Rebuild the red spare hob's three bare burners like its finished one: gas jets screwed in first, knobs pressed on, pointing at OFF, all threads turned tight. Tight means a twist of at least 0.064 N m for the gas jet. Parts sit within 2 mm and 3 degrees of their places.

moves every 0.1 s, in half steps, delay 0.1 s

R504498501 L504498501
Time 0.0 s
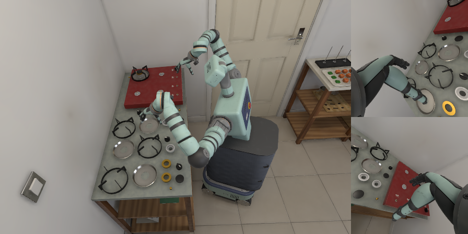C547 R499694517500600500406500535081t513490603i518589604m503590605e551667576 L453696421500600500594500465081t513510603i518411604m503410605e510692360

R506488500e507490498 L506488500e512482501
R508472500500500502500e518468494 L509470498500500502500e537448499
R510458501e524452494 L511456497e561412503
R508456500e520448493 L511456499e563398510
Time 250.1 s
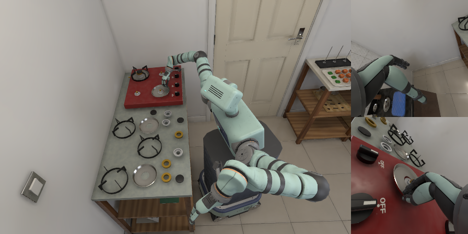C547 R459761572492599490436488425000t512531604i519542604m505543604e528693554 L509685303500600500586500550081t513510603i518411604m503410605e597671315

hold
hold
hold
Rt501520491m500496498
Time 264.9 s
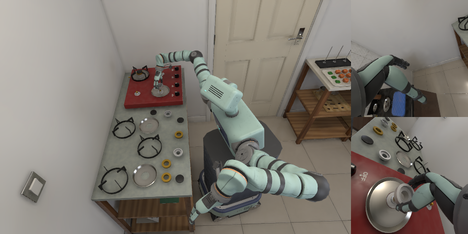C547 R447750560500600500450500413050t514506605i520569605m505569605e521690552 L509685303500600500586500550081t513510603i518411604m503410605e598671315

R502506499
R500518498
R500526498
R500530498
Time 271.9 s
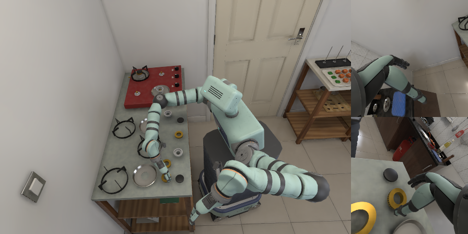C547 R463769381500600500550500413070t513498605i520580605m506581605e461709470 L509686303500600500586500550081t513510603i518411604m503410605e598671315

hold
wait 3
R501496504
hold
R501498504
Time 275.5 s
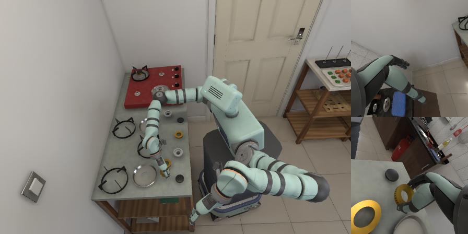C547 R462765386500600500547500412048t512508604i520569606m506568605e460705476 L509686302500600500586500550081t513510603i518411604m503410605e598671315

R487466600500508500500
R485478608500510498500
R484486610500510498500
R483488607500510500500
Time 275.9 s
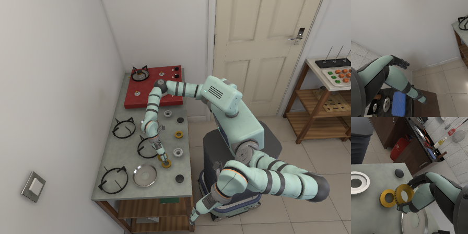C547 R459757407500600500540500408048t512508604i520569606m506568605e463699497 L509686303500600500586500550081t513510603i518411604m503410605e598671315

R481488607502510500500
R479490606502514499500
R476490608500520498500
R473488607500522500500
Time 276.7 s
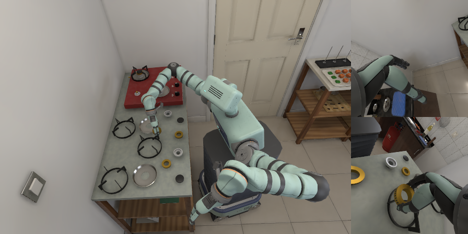C547 R448753453500600500515500401048t512508604i520569606m506568605e484696534 L509685303500600500586500550081t513510603i518411604m503410605e598671315

R491488607502522500500
R499488607502522500500
R506488607502522500500
R512488606502524500500
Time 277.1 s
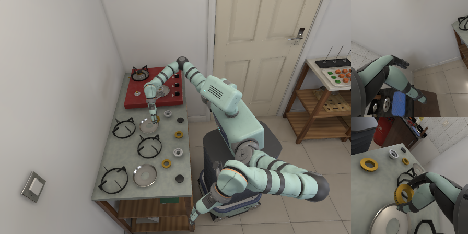C547 R445751477500600499498499400048t512508604i520569606m506568605e499694545 L509685303500600500586500550081t513510603i518411604m503410605e598671315

R516490607500524498500
R516488607500522498500
R514488605502522500500e561490514
R514488605502522500500e553496512
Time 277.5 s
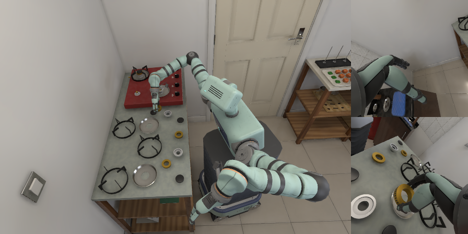C547 R448749501500600499480499402048t512508604i520569606m506568605e515690551 L509685303500600500586500550081t513510603i518411604m503410605e598671315

R510488606500520500500e542498507
R506488605500516498500e528498503
R504490606502514499500
R499488607502514500500
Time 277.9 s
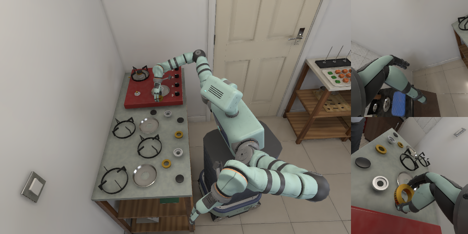C547 R450748524500600499466499406048t512508604i520569606m506568605e526689553 L509685303500600500586500550081t513510603i518411604m503410605e597671315

R498488605502514500500
R495490598502514500500
R495494592502512500500
R495498575502510499500
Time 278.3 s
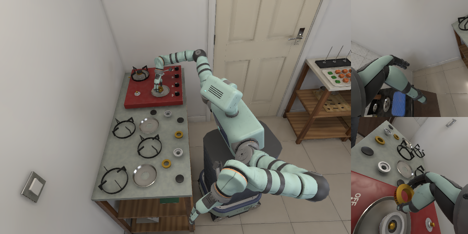C547 R449746547499600499456499410048t512508604i520569606m506568605e526689553 L509685303500600500586500550081t513510603i518411604m503410605e597671315

R496504557502508499500
R498512532
R501514511
R502508500
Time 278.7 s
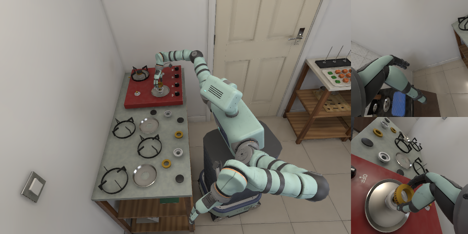C547 R448748561500600500451500413048t512508604i520569606m506568605e521690552 L509685303500600500586500550081t513510603i518411604m503410605e597671315

hold
hold
hold
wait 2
R503494495
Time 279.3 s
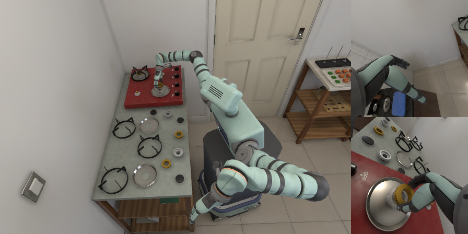C547 R447749561500600500451500413048t512508604i520569606m506568605e520690552 L509685303500600500586500550081t513510603i518411604m503410605e597671315

hold
hold
hold
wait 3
R500510498
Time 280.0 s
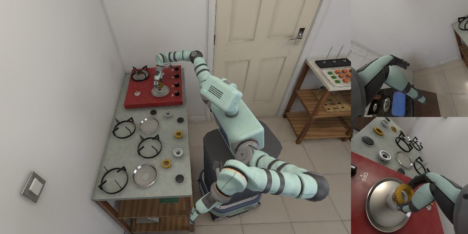C547 R448749560500600500451500413048t512508604i520569606m506568605e521690552 L509685303500600500586500550081t513510603i518411604m503410605e597671315

R499524496
R501526496
R502520499
hold
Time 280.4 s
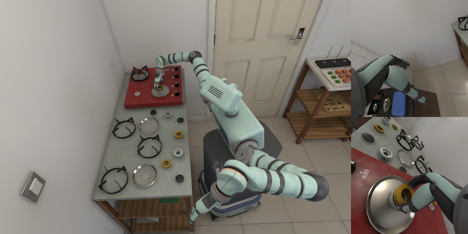C547 R447755560500600500451501413048t512508604i520569606m506568605e520691552 L509685303500600500586500550081t513510603i518411604m503410605e597671315

R502498499
hold
hold
hold
Rt500513499i500493499m500493499
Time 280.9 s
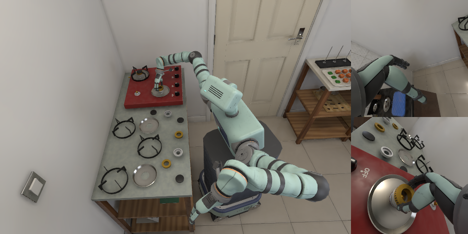C547 R447756560500600500451500413048t512508604i520569606m506568605e519691552 L509685303500600500586500550081t513510603i518411604m503410605e598671315

R502496499t499500500i500499500m500499500
Rt500499500i500501500m500501500
Rt500499500i500502500m500502500
Rt501499500i500503500m500502500
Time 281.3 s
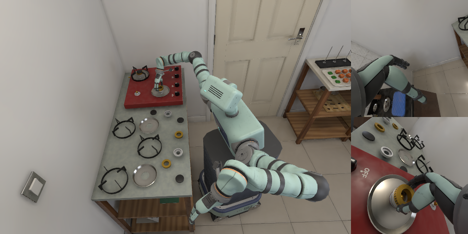C547 R447756560500600500451500413052t512505604i520570606m506569605e519691552 L509685303500600500586500550081t513510603i518411604m503410605e597671315

Rt500498500i500503500m500503500
Rt500493500i500508500m500509500
Rt500494500
Rt501497500i500504500
hold
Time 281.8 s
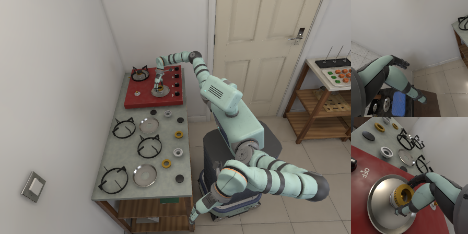C547 R447756560500600500451500413067t512499604i520579606m506578606e519691552 L509685303500600500586500550081t513510603i518411604m503410605e597671315

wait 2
R502490500
R502478500
R503468488t500501500i500501500
R504464468500496500500t500508501i500498500m500497500
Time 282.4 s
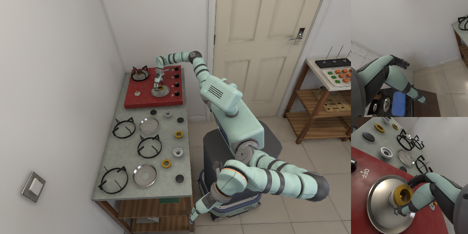C547 R447754560500600500451500413067t513499604i520579606m506579605e520691552 L509685303500600500586500550081t513510603i518411604m503410605e597671315

R506470446500494500500t500503500i500499500m500498500e524498504
R506482421500492500500t500505500i500499500m500498500
R506490404498490501500t500513499i500494500m500493499
R508496399498490501500t499500500i500501500m500499500
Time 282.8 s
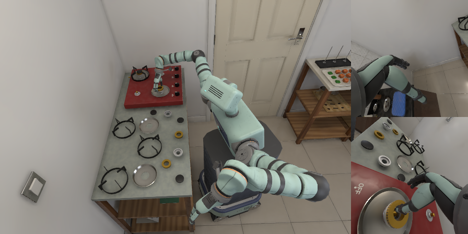C547 R448748548500600501454501411061t513504605i520578606m506577605e525690553 L509685303500600500586500550081t513510603i518411604m503410605e598671315

R507500394498490500500t500495500i500500499m500502500
R503502393498490500500t500492500i500501500
R499502392498488500500
R496502394498484500500
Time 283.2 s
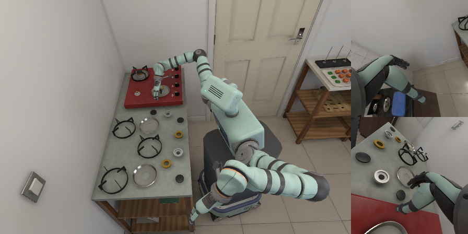C547 R449749525500600501461501408060t513504605i520577605m506576605e526688553 L509685303500600500586500550081t513510603i518411604m503410605e597671315

R494502395498482500500
R490502394498480500500
R488500394500478502500
R488500396500478502500
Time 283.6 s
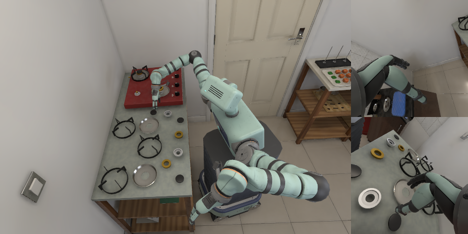C547 R447750502500600500474501403061t513503605i520576606m506577605e516690551 L509685303500600500586500550081t513510603i518411604m503410605e597671315

R490500396498478500500
R494500395498478500500e424514468
R498500394498480501500e427508463
R504500396500480502500
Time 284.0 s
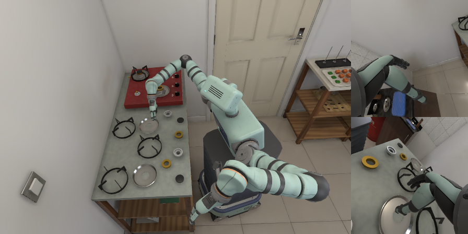C547 R445750478500600500491501400061t513502605i520576606m506577605e500693546 L509685303500600500586500550081t513510603i518411604m503410605e598671315

R512502398500478500500
R518502397498478500500
R525500397498480501500
R532500401498480501500
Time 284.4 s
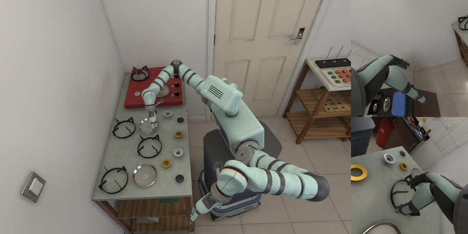C547 R447751455500600501508501400061t513502605i520576606m506577605e485695535 L509685303500600500586500550081t513510603i518411604m503410605e598671315

R536500402498480500500e445500434
R540500403498478500500e448500429
R541500403500478502500
R543500406500480502500
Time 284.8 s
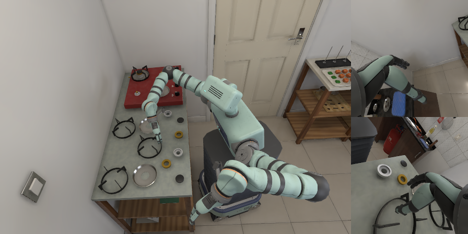C547 R454752432500600500524500403061t513502605i520576606m506577605e473696521 L509686303500600500586500550081t513510603i518411604m503410605e598671315

R545502406498482500500
R545500406498486500500
R547500407498488500500
R550500410498490500500
